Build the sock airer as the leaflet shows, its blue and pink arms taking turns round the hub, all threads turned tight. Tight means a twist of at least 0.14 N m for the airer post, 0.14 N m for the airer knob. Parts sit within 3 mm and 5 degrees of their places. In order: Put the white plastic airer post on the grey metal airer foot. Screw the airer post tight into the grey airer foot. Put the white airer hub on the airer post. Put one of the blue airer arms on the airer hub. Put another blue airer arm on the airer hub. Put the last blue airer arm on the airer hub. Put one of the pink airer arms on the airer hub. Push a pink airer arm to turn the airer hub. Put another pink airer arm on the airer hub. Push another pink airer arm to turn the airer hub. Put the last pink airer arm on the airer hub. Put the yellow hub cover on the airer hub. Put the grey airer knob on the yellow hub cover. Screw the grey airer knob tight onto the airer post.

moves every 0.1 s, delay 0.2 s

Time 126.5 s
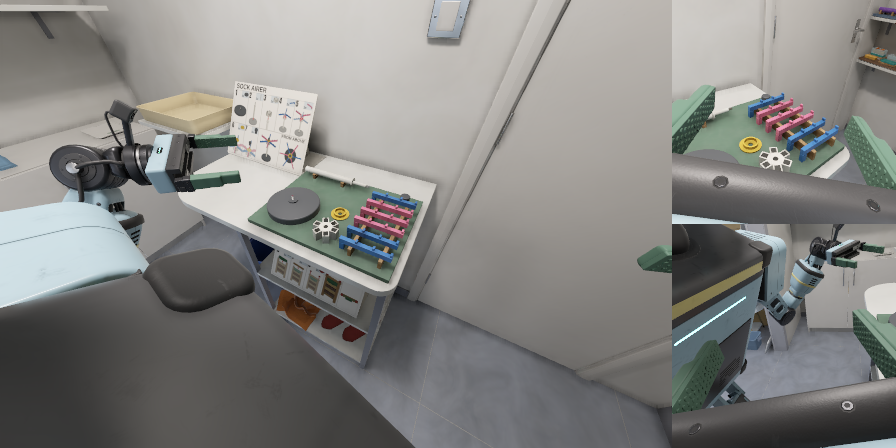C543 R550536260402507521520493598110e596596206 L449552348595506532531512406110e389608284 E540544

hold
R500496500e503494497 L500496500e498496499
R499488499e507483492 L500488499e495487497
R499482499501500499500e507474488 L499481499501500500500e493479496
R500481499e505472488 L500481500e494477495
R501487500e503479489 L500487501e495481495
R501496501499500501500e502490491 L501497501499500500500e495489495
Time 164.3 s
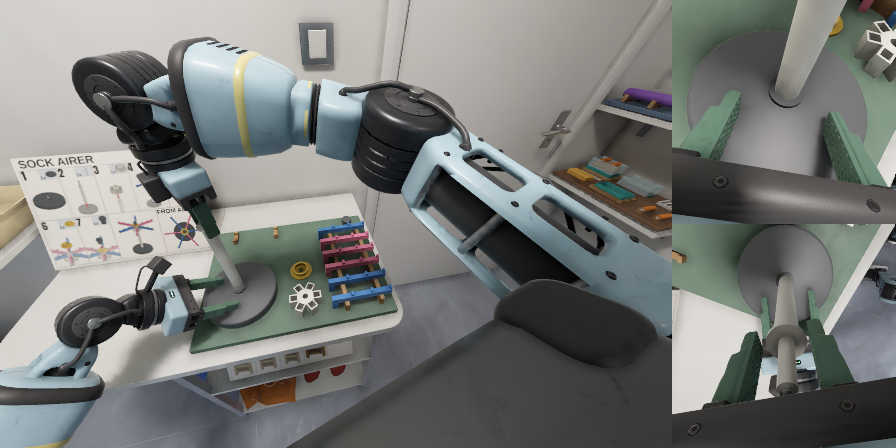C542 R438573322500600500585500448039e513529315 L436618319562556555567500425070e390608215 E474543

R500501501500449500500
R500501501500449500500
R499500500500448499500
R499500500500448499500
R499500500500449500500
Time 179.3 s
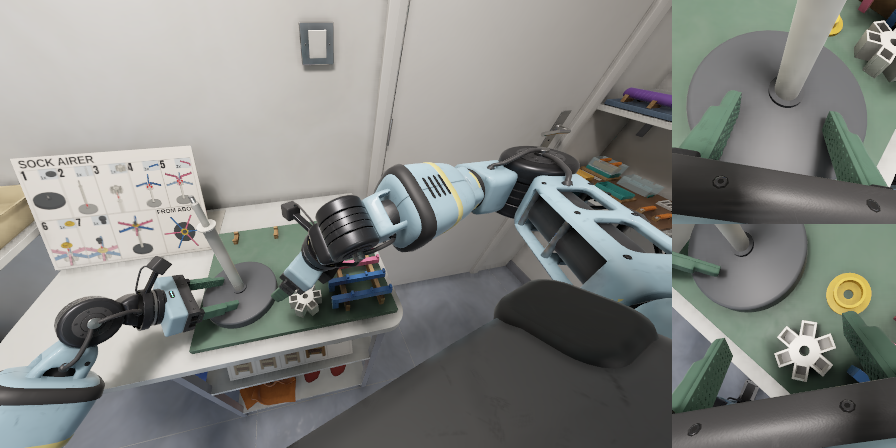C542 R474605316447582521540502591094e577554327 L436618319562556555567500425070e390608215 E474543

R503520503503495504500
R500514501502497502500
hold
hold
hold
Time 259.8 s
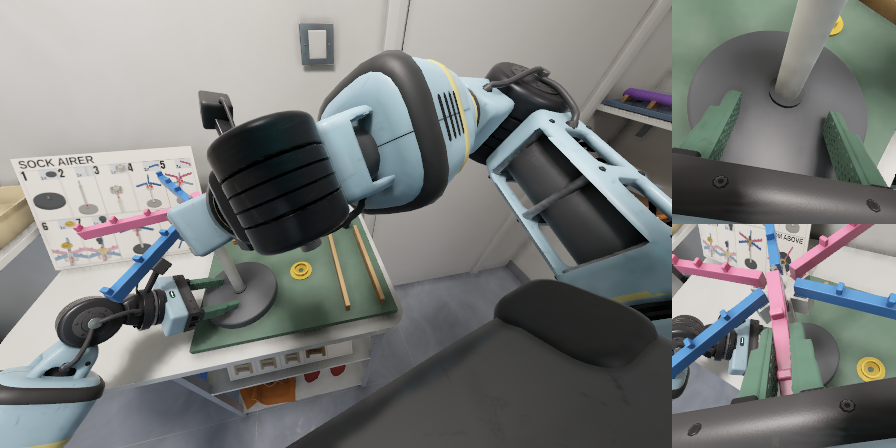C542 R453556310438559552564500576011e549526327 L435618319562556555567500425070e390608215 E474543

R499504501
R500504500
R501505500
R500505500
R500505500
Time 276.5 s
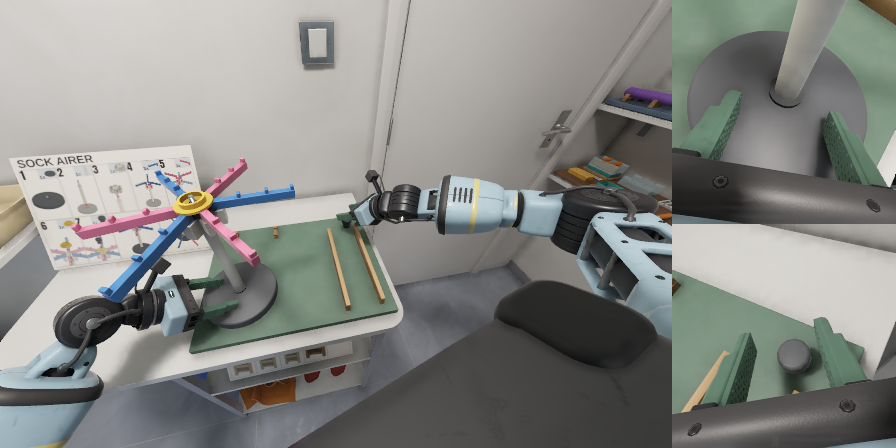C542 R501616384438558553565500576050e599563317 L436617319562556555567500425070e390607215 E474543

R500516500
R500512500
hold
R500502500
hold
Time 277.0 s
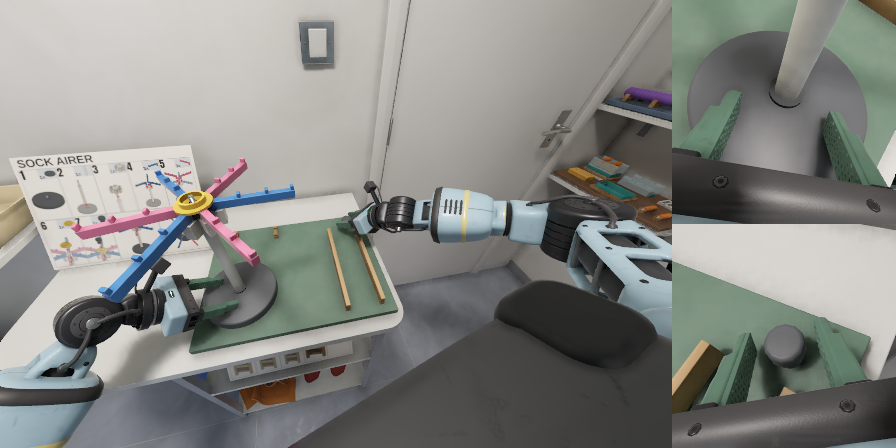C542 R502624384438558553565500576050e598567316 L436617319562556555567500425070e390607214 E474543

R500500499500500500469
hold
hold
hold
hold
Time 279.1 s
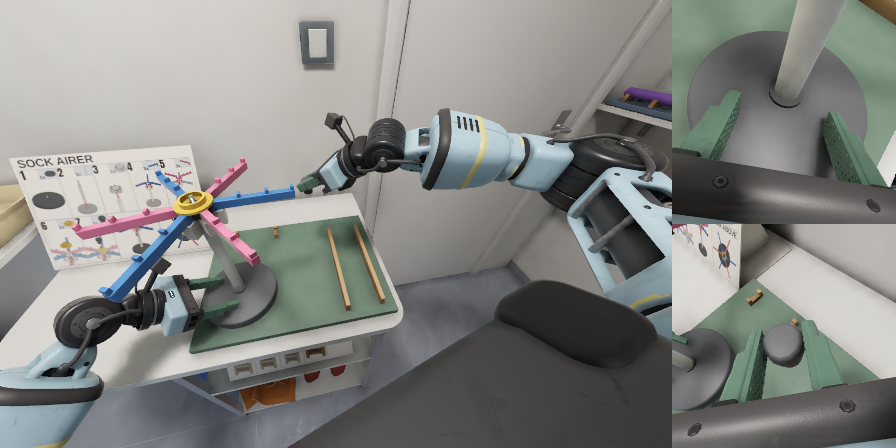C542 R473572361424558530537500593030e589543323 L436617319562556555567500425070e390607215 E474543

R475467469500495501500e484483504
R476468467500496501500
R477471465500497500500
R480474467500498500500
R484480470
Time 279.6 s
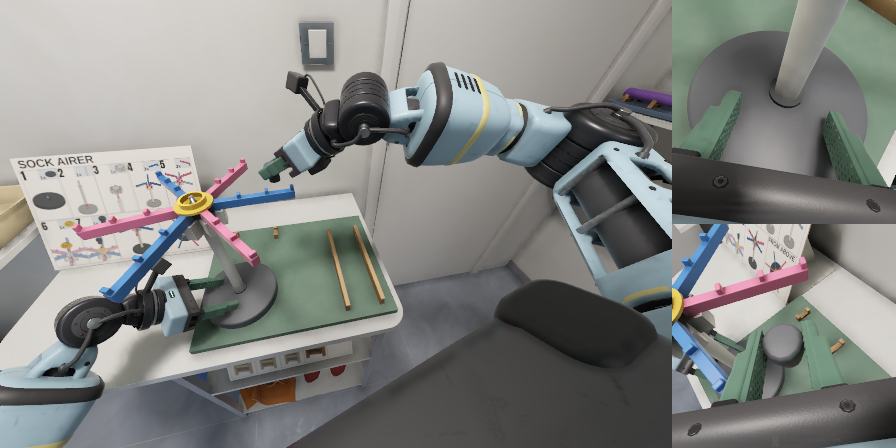C542 R460554344422557524529500596030e579534326 L436618319562556555567500425070e390608215 E474543

R489487477500499500500
R493492483
R497496492
hold
R500500500
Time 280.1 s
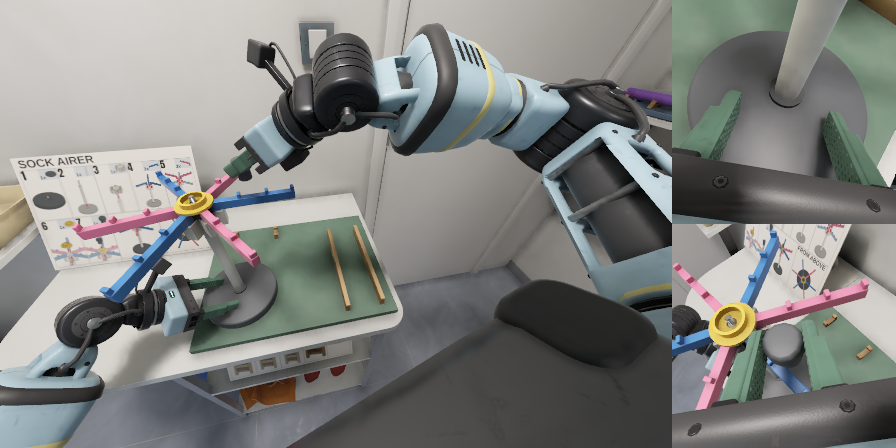C542 R454548332421557523528500596030e573529326 L436618319562556555567500425070e391607215 E474543

hold
R498500499
R492500496500500501500
R485501492501500502500
R477502488501500503500e480496502
R472502485501500504500
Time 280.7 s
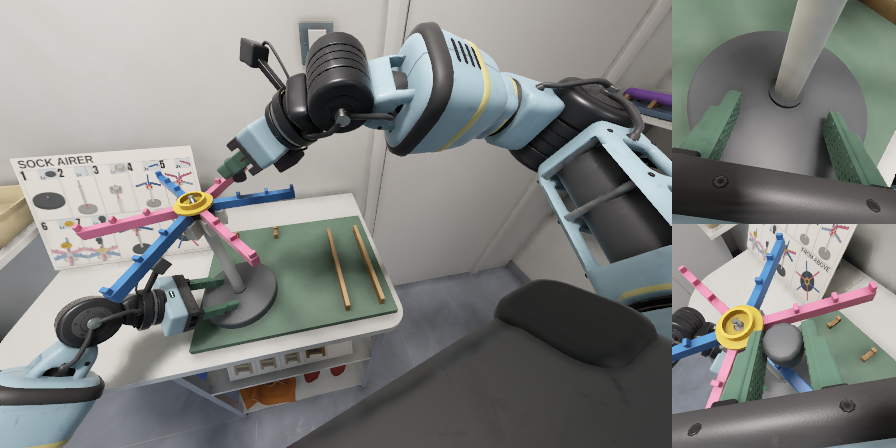C542 R451548331421556523528500596030e570529327 L436618319562556555567500425070e390607215 E474543

R471501485501500504500
R473502486501500504500
R479501489501500503500
R486500493501500502500
R493500496
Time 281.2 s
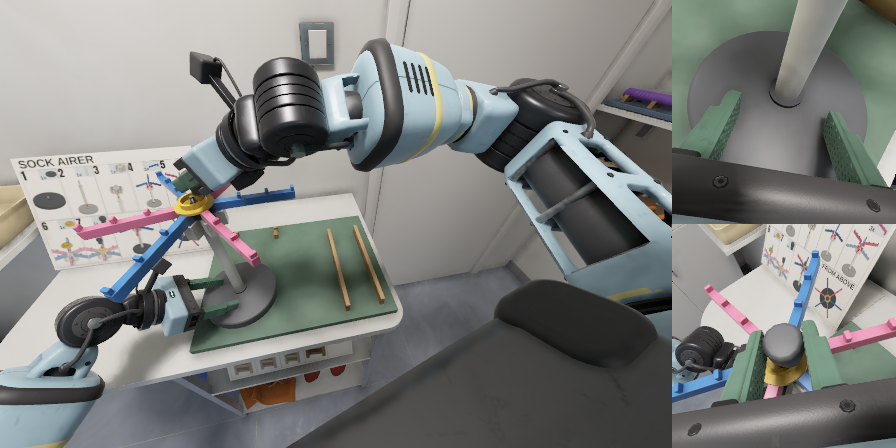C542 R437549323417551524528500596030e557530328 L436618319562556555567500425070e391608215 E474543

R498500499500500501500
hold
hold
hold
hold
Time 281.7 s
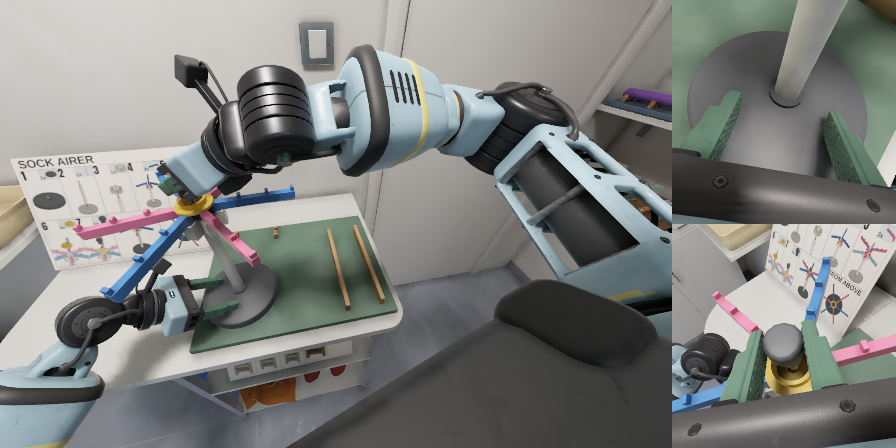C542 R435549322416549524528500596030e555530328 L436618319562556555567500425070e391608215 E474543

R501502500500500499500
R501503500
R501503500
R500504500
R500504500
R500500500
hold
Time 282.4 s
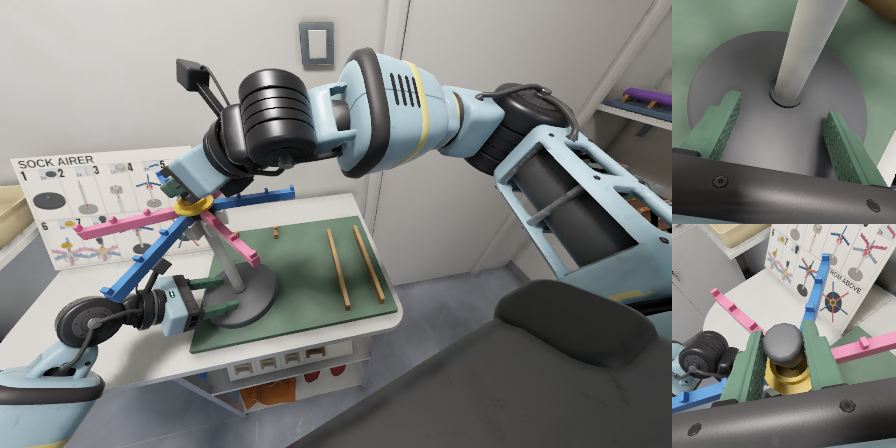C542 R435550322417549524528500596030e555531328 L436618319562556555567500425070e390608215 E474543

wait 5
R500501500
R500502500
R500504500
hold
hold
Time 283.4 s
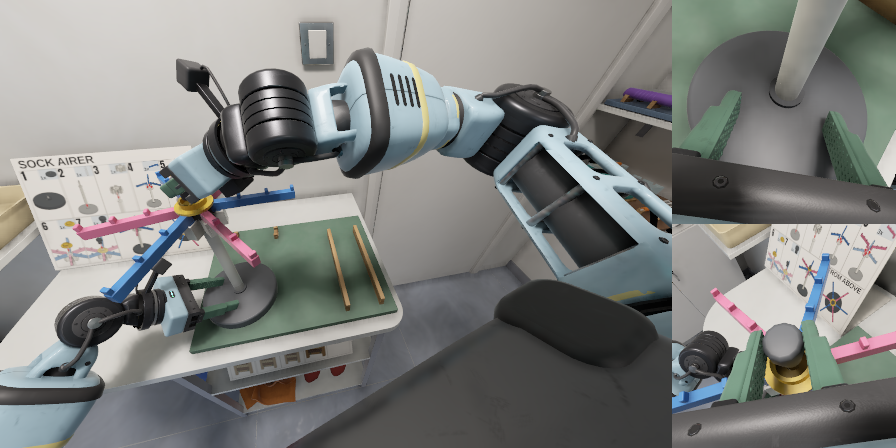C542 R435550322417550524528500596030e555531328 L436618319562556555567500425070e390608215 E474543

hold
R500503500
hold
hold
R499503499
R498503500
R499503501
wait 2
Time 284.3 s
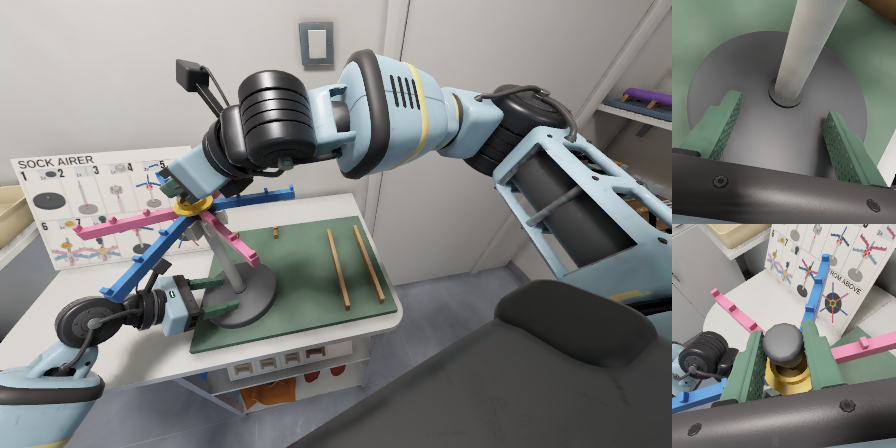C542 R435550322417550524528500596030e555531328 L436618319562556555567500425070e390608215 E474543

R500503502
hold
R501503501
hold
R501504500
R502503500
R501503499
R499501500
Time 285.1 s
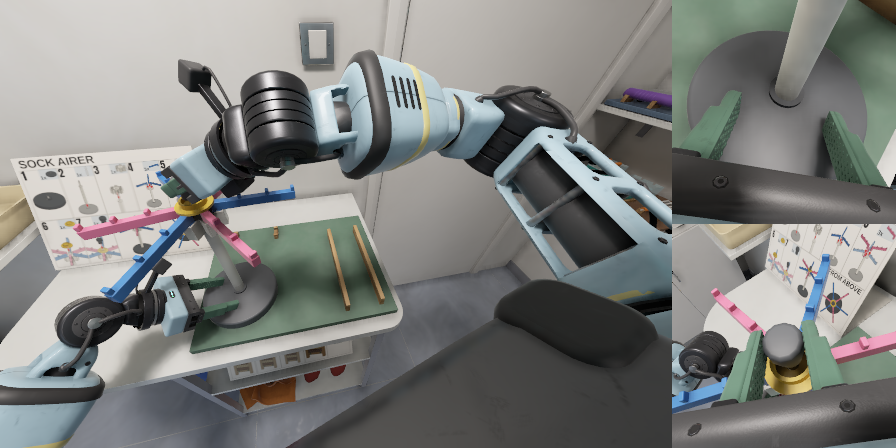C542 R436550322417550524528500596030e556532328 L436618319562556555567500425070e391608215 E474543

R499501501
R500502501
R500502500
R500503500
R500503500
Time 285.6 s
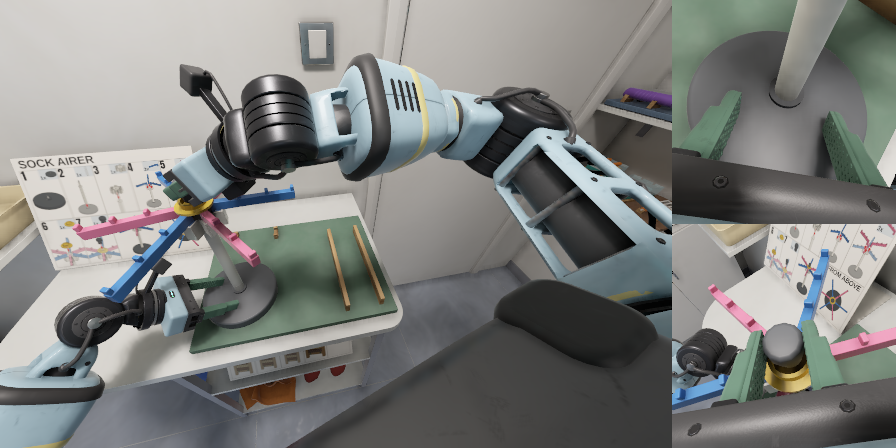C542 R436551322417550524528500596030e555532328 L436618319562556555567500425070e390608215 E474543

R500503500
R500504500
hold
R500505500
R500504500
R500504500499501500500
hold
R500503500
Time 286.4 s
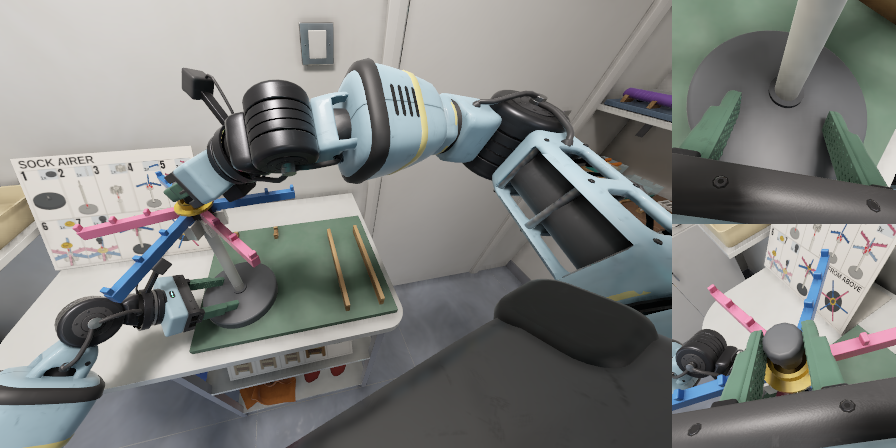C542 R435552323417549525528500596030e555533329 L436618319562556555567500425070e390608215 E474543

R500500500500500500500
hold
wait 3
R500500500500500500514 L500501500
hold
R500501500500499497500 L500502500
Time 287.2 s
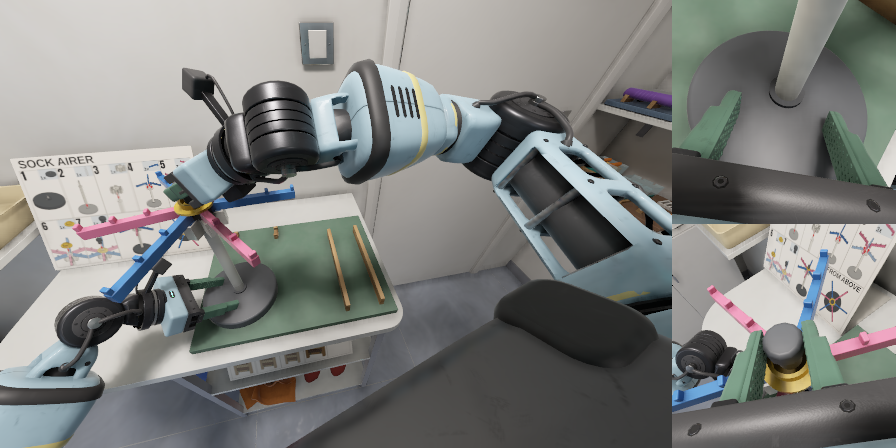C542 R435551322416549525529500596037e555533328 L436618319562556555567500425070e391608215 E474543

R500501500499497493500
R500501500499496489500 L500503500
R500501500499495487500
R501501499499495485500
R501501499499494484500
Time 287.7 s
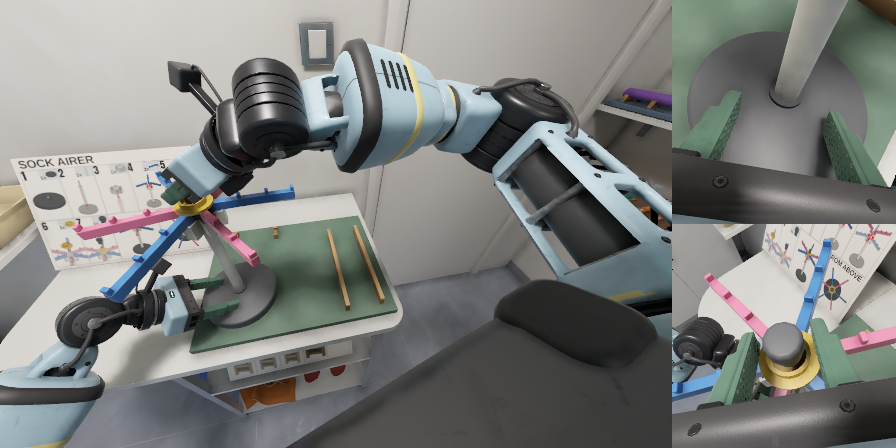C542 R435552323423561520523497597044e552528327 L436618319562556555567500425070e391608215 E474543

R501500499499494483500
R501501499498494483500
R501500499498494483500
R501501500499494483500
R501501500499494483500
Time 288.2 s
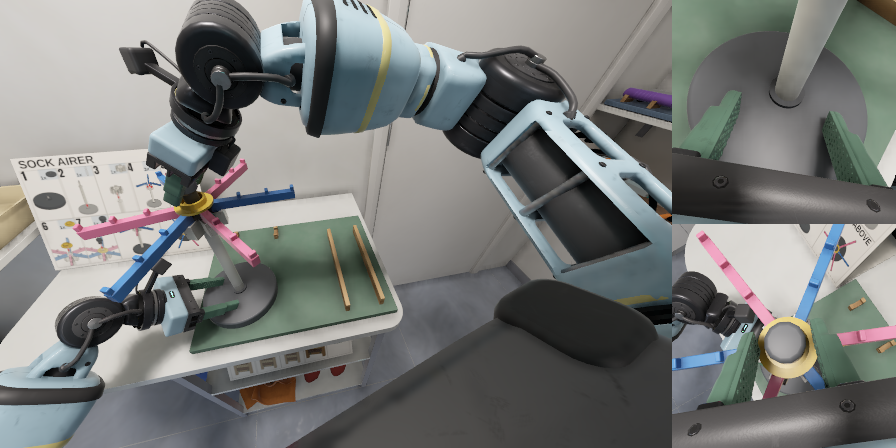C542 R436552322444582510511495599044e542521324 L436618319562556555567500425070e391608215 E474543

R501501499499494484500
R501501499499494484500
R501500500499495483500
R501500500499495483500
R501501499498494484500
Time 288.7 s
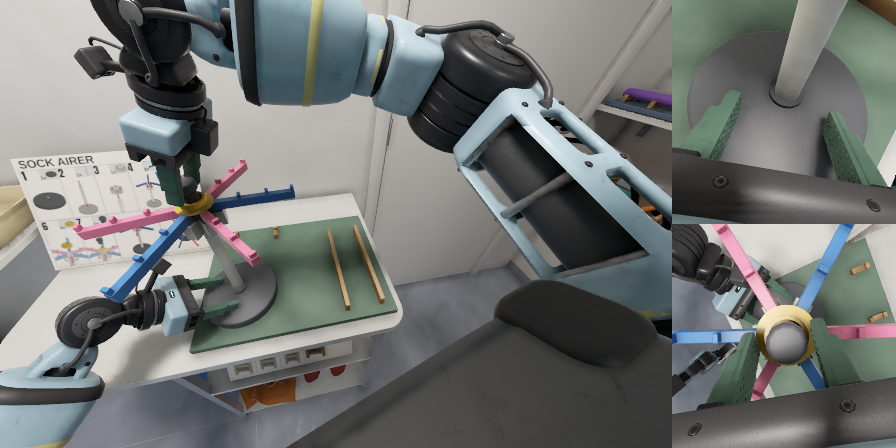C542 R437552322472596504497495600044e527517318 L435618319562556555567500425070e390608215 E474543

R502501500499495485500
R501500500499496487500
R501499500499496490500
R501500500500497494500
R501500500500499497500
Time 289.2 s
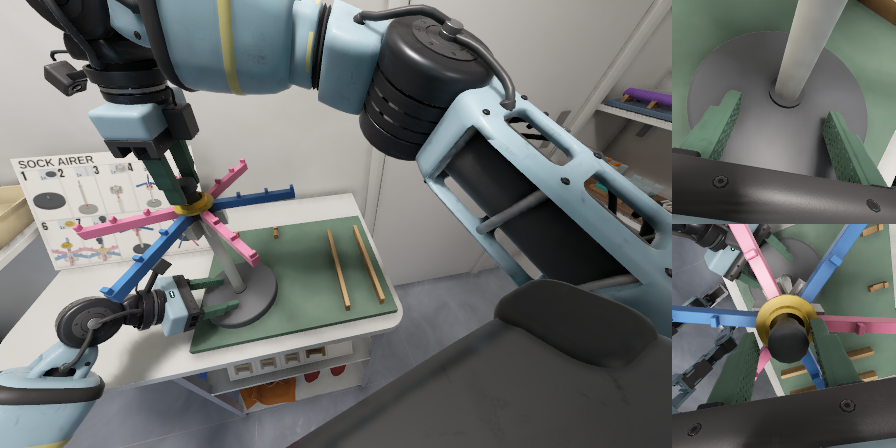C542 R438552321497600499487500599044e513515310 L436618319562556555567500425070e391608215 E474543

hold
hold
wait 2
R499501502
hold
hold
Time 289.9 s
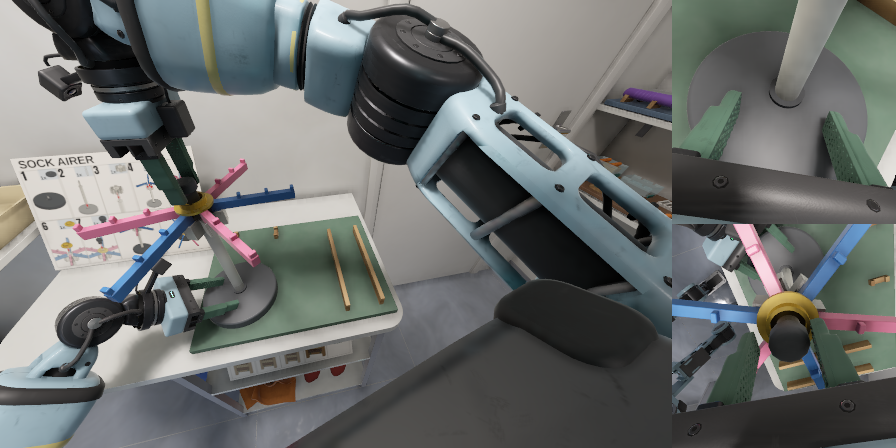C542 R438552322500600499486501599044e511515309 L435618319562556555567500425070e391608215 E474543

hold
R500501502500500500494 L500504500
R501501503500500500481
hold
R500501501
hold
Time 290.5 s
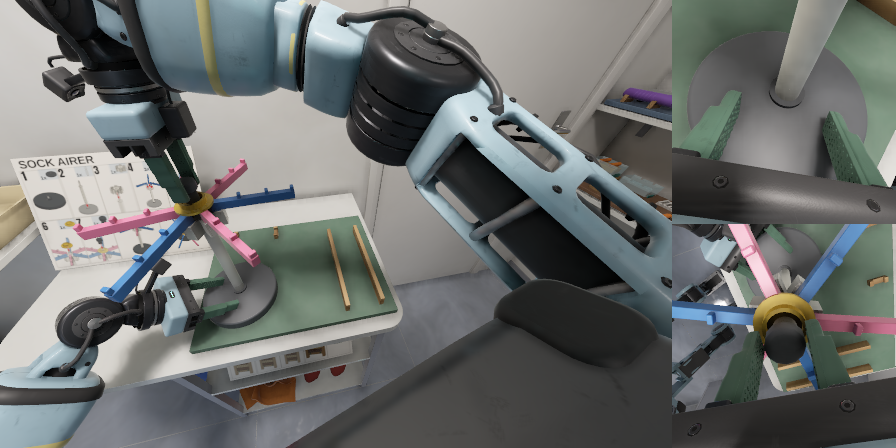C542 R438553322500600499486501599031e512516309 L435618319562556555567500425070e391608215 E474543

R500501501501501500493
R500501501501508500504
R500501501500517500500
R500501501500532500500
R500501501500546500500
R500501501500552500500e501492497
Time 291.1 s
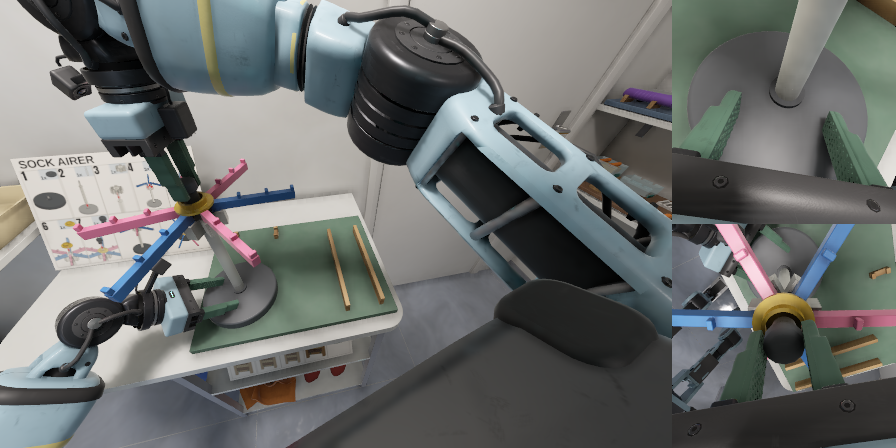C542 R438553322500600499505501600030e512515309 L435618319562556555567500425070e391608215 E474543

R500501501500553500500
R500501500500553500500
R500501500500553500500
R500501501500553500500
R500501501500553500500
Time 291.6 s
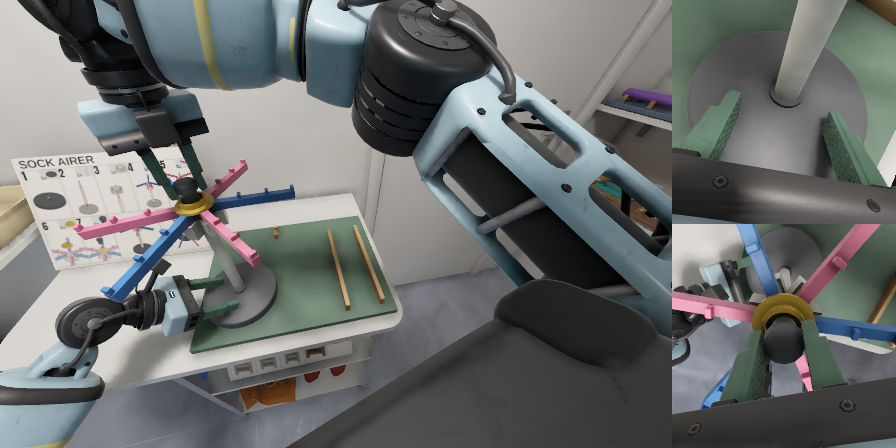C542 R438553322500600500585500552030e512512308 L435618319562556555567500425070e391608215 E474543

R500501500500553500500
R500501500500553500500
R500501501499553500500
R500500500499553501500
R500500500500553500500
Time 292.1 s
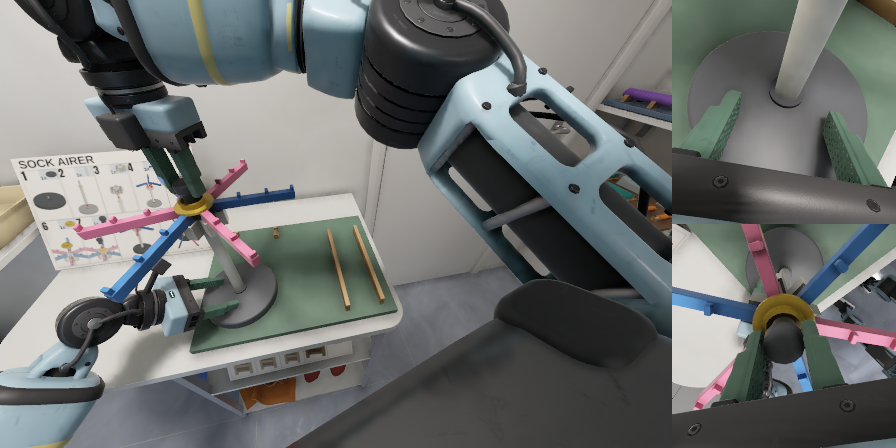C542 R438553322500600500590500456030e512509306 L435618319562556555567500425070e391608215 E474543

R500500501500551500500
R500500500500539500500e500493495
R500500500500524500500
R499500500500511500500
hold
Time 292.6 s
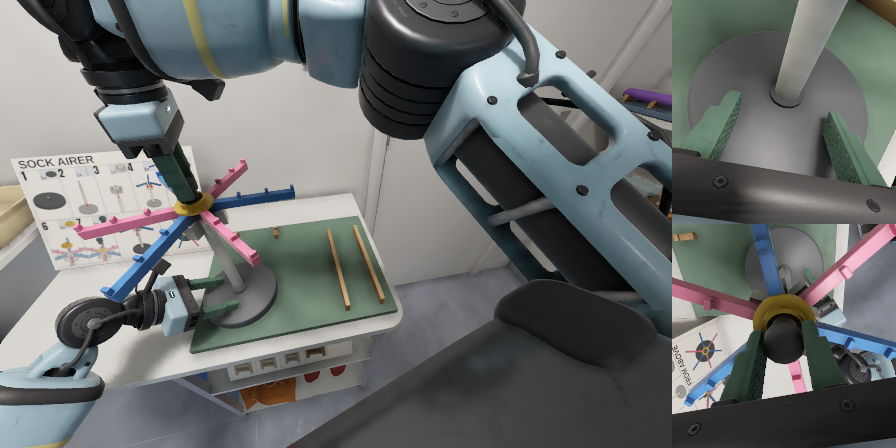C542 R438553322500600500523500403030e512506304 L436618319562556555567500425070e391608215 E474543

R500500501500501500500
hold
hold
R500500500500492500510
R500501500500482500508
R500501501500466500500
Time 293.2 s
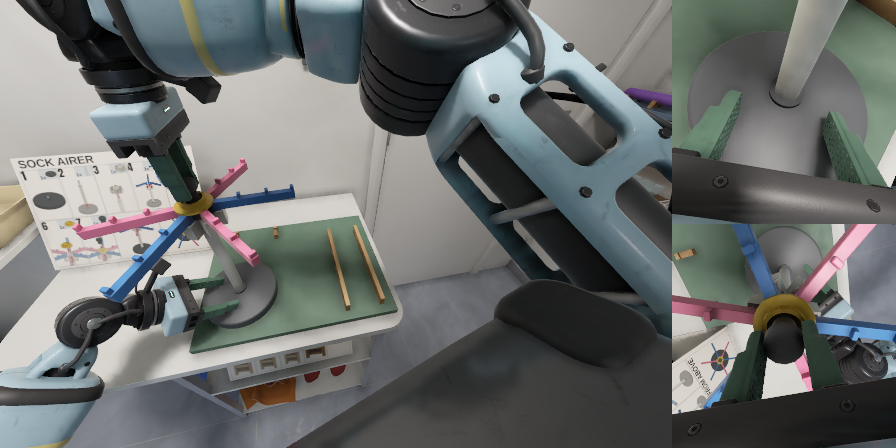C542 R438553322500600500521500402031e512506304 L436618319562556555567500425070e391608215 E474543

R499500501500453500500
R499500501500447500500
R500501500501445500500
R500501500501446500500
R500500500500446500500
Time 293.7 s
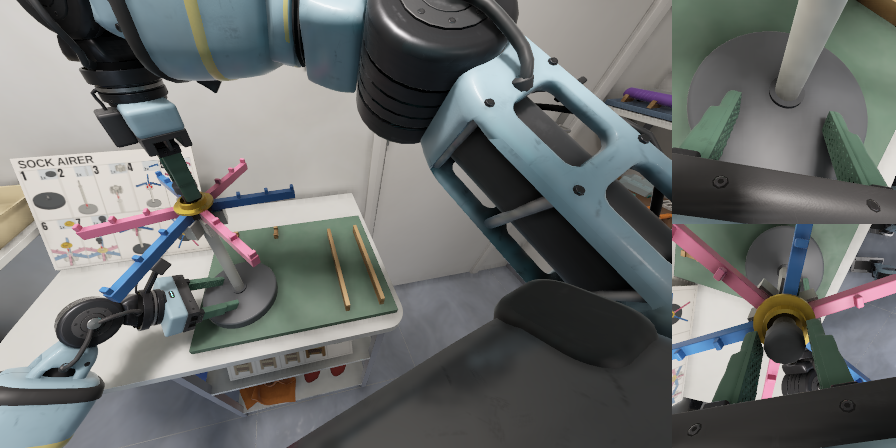C542 R438553322500600500583500444038e512509306 L436618319562556555567500425070e391608215 E474543

R500500501500445499500
R500500501500445500500
R499501500500445500500
R500500501500445500500
R500500501500446500500
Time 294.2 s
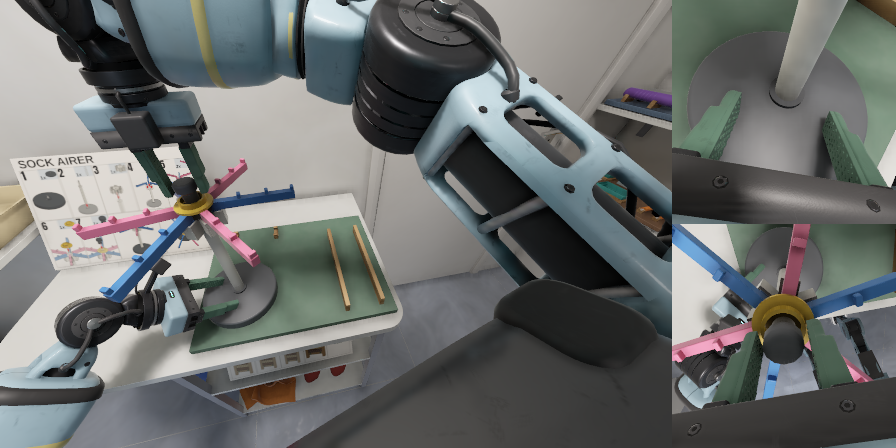C542 R438553322500600500590501543038e512513308 L436618319562556555567500425070e391608215 E474543

R500501501500446500500
R500501500501445500500
R500500500501445500500
R500500500500446499500e499500499
R499501501500446499500
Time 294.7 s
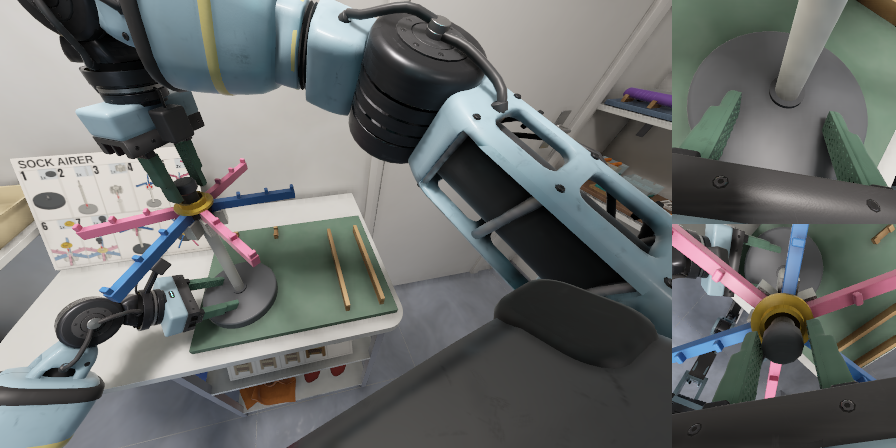C542 R438553322500600500499500600038e512516309 L435618319562556555567500425070e391608215 E474543

R499500500500445500500
R500501500500445500500
R500500501500446500500
R500500501500446500500
R500501500500445500500
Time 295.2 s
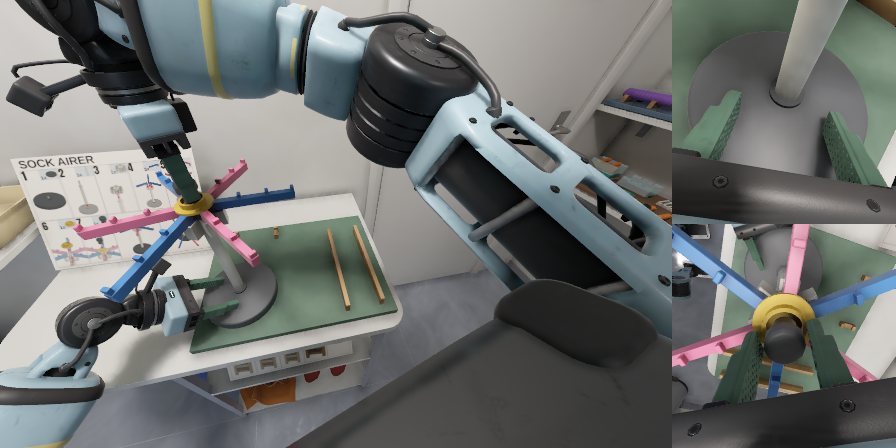C542 R438553322500600500420500559038e511517310 L435618319562556555567500425070e391608215 E474543

R500501500500445499500
R500500501500446499500
R499500501500446500500
R500500500500445500500
R500501500500447500500
